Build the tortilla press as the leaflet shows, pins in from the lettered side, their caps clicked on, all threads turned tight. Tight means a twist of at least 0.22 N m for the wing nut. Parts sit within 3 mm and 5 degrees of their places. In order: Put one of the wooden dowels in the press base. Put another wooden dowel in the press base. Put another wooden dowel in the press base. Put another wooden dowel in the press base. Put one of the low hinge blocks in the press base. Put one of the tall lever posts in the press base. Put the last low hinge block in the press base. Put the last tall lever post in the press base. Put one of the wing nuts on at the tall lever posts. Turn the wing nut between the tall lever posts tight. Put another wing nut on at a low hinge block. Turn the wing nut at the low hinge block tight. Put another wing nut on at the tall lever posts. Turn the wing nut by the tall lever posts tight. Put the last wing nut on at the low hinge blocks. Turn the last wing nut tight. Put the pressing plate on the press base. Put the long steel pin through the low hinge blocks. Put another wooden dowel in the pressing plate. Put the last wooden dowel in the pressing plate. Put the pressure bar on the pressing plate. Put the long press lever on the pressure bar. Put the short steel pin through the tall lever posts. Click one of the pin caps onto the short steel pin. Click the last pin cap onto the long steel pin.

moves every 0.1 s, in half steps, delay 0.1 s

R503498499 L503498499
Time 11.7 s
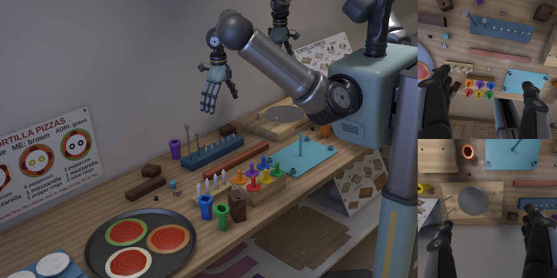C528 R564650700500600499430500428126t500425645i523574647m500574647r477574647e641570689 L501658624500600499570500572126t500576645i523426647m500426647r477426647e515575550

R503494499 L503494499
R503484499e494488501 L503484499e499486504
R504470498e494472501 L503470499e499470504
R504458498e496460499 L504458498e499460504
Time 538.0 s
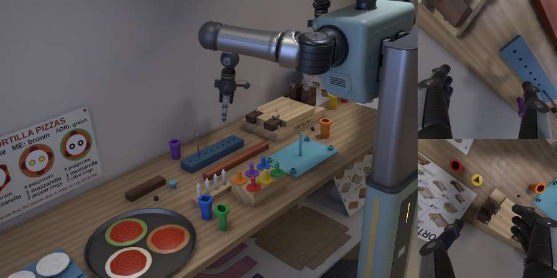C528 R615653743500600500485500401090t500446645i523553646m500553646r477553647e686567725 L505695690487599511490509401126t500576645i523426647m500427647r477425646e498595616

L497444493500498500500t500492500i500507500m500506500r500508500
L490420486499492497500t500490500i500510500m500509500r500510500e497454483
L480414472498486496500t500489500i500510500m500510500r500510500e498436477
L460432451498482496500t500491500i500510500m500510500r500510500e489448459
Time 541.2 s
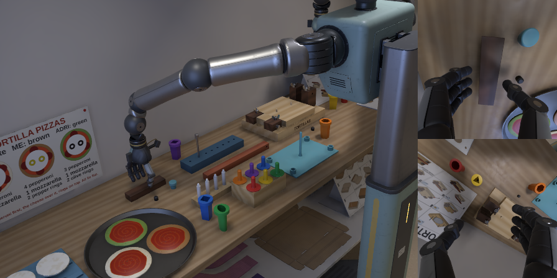C528 R615653743500600500485500401090t500446645i523553646m500553646r477553647e686567725 L425720598499600501568502426056t500538645i523464647m500464647r477464647e486611569

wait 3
L506496499
hold
L504498501
hold
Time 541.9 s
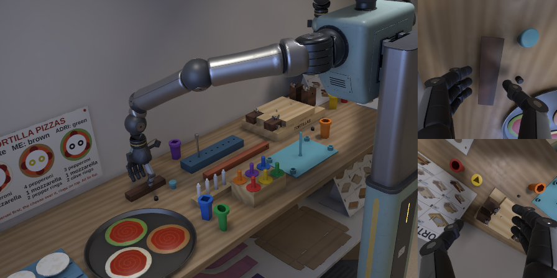C528 R615653743500600500485500401090t500446645i523553646m500553646r477553647e686567725 L425720598499600501568502426056t500538645i523464647m500464647r477464647e486610568

hold
L505510496500502500500
L504524493
L503528495
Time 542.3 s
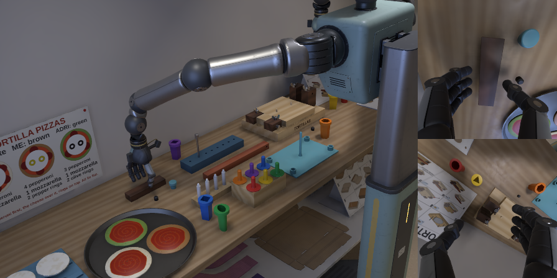C528 R615653743500600500485500401090t500446645i523553646m500553646r477553647e686567725 L425722598499600501567501426056t500538645i523464647m500464647r477464647e486612569

L503524499
L503518499
L503512499
hold
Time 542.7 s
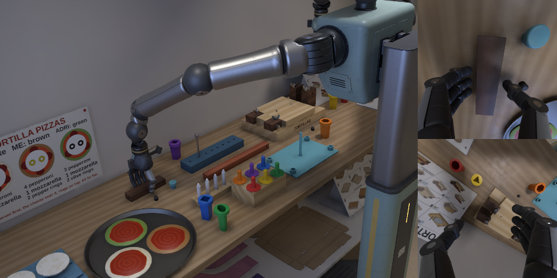C528 R615653743500600500485500401090t500446645i523553646m500553646r477553647e686567725 L425727598499600501567501426056t500538645i523464647m500464647r477464647e486616571

hold
hold
Lt500496500i500504500m500504500r500503500
L503498499t500495500i500505500m500505500r500505500
Lt500495500i500505500m500505500r500505500
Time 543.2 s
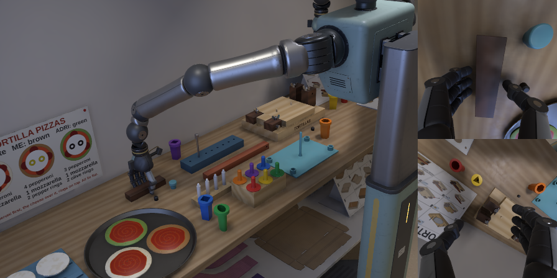C528 R615653743500600500485500401090t500446645i523553646m500553646r477553647e686567725 L425727598499600501567502426052t500536645i523466647m500466647r477466647e486616571

Lt500495500i500505500m500505500r500505500
Lt500495500i500505500m500505500r500505500
Lt500495500i500505500m500505500r500505500
Lt500495500i500505500m500505500r500505500
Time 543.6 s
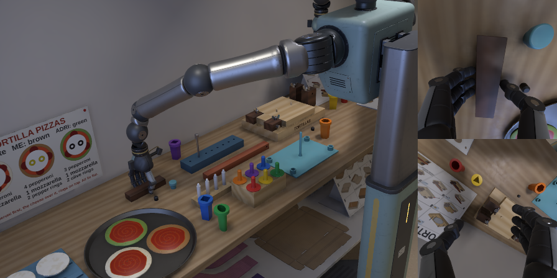C528 R615653743500600500485500401090t500446645i523553646m500553646r477553647e686567725 L425728598499600501567502426042t500531645i523471647m500471647r477471647e486616571

Lt500495500i500505500m500505500r500505500
Lt500499500i500505500m500502500r500505500
Lt500494498i500503499m500503499r500502499
Lt500484495i500507498m500508498r500507498
Lt500474490i500511496m500512496r500511496
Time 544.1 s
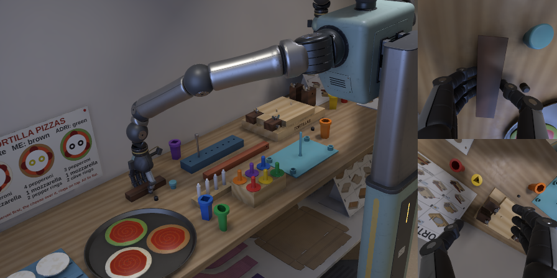C528 R615653743500600500485500401090t500446645i523553646m500553646r477553647e686567725 L425728598499600501567502426037t500529645i523475647m500475647r477474647e486616571

L503494499t500473489i500513496m500514496r500513496
L504484498t500473490i500514496m500515496r500514496
L504480498
L503484499t500474490
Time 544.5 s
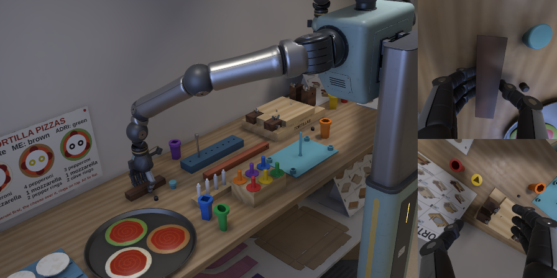C528 R615653743500600500485500401090t500446645i523553646m500553646r477553647e686567725 L425726598499600501567502426034t500527644i523475647m500475647r477475646e486614570

L502490501
L503494499
hold
hold
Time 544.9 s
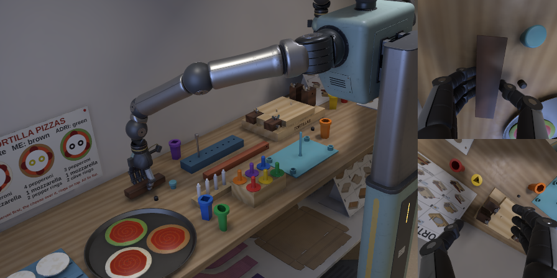C528 R615653743500600500485500401090t500446645i523553646m500553646r477553647e686567725 L425725598499600501567502426034t500527644i523475647m500475647r477475646e486614570

L503496499
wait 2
L503478499
L503458499
L504450498
L504454498
